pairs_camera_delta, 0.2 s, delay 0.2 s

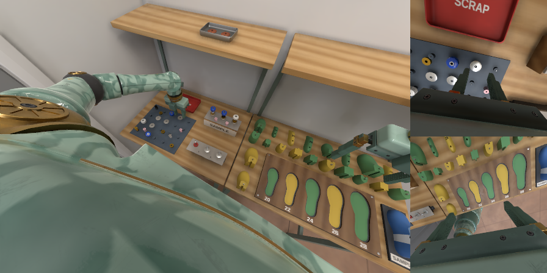R 402 76 350, 0 51 86, 84 46 -27, 110. L -138 -122 748, 0 51 86, 89 38 -23, 41. Base. Head 32 59. Camera 632, 0 -51 -86

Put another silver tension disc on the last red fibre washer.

R: position x=+0 y=+0 z=+0 | L: position x=-6 y=-4 z=+9 rotation rx=+0.5 ry=-0.4 rz=+0.2 | base forward=+0 left=+0 turn_left=+0.0
